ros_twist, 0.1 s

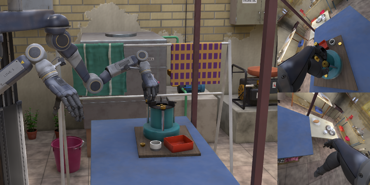R 463 -203 331, 0 0 -100, 100 0 0, 96, tips 15 -12 123, 21 106 124, 4 106 125, -13 107 122, -28 104 102. L 426 497 202, 0 1 -100, -79 61 1, 32, tips 15 -24 124, 24 -70 126, 6 -70 125, -9 -40 66, -21 -39 59. Base. Camera 1268 -1162 735, -46 85 -26, 88 48 -1

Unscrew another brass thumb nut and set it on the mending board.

right_twist: {linear: {x: 0.000, y: 0.000, z: 0.000}, angular: {x: 0.00, y: 0.00, z: 0.00}}
right_gripper: {position: 0.096}
right_thumb: {thumb_x: 0.000, thumb_y: 0.000, thumb_z: 0.000}
right_index: {index_x: 0.000, index_y: 0.000, index_z: 0.000}
right_middle: {middle_x: 0.000, middle_y: 0.000, middle_z: 0.000}
right_ring: {ring_x: 0.000, ring_y: 0.000, ring_z: 0.000}
right_little: {little_x: 0.000, little_y: 0.000, little_z: 0.000}
left_twist: {linear: {x: 0.000, y: -0.007, z: -0.003}, angular: {x: -0.07, y: 0.02, z: -0.66}}
left_gripper: {position: 0.024}
left_thumb: {thumb_x: 0.000, thumb_y: -0.049, thumb_z: 0.000}
left_index: {index_x: 0.000, index_y: 0.040, index_z: 0.000}
left_middle: {middle_x: 0.000, middle_y: 0.040, middle_z: 0.000}
left_ring: {ring_x: 0.000, ring_y: 0.000, ring_z: 0.000}
left_little: {little_x: 0.000, little_y: 0.000, little_z: 0.000}
cmd_vel: {linear: {x: 0.000, y: 0.000}, angular: {z: 0.00}}
